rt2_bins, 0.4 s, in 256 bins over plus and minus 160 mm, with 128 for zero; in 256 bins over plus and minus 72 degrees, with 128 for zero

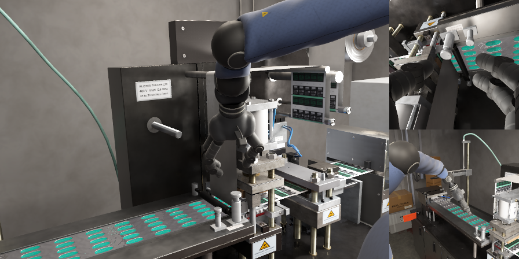R 625 406 1244, 47 11 -88, -37 92 -9, 55, tips 0 -39 177, 15 38 178, -15 38 178. Camera -222 248 1523, 94 28 -21, 28 -96 -5

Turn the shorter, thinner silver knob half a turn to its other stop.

0 146 143 85 146 146 87 163 128 128 128 128 128 128 128 128 128
